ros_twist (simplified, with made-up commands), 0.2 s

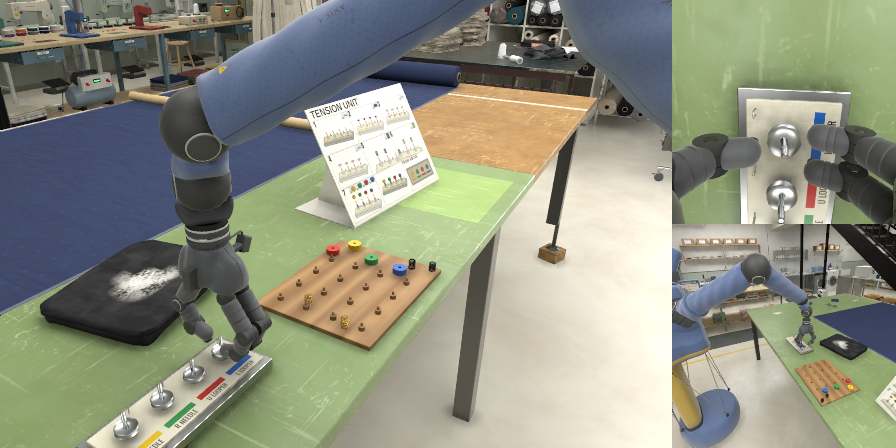R 757 -554 899, -1 0 -100, -98 20 1, 34, tips 0 -29 159, 15 27 160, -15 27 160. Base. Camera 358 16 1422, 31 -85 -43, -94 -35 0

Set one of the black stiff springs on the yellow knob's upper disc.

twist: {linear: {x: -0.011, y: -0.019, z: 0.149}, angular: {x: 0.00, y: 0.00, z: 0.00}}
gripper: {position: 0.034}
thumb: {thumb_x: 0.000, thumb_y: 0.000, thumb_z: 0.000}
index: {index_x: 0.000, index_y: 0.000, index_z: 0.000}
middle: {middle_x: 0.000, middle_y: 0.000, middle_z: 0.000}
cmd_vel: {linear: {x: 0.000, y: 0.000}, angular: {z: 0.00}}
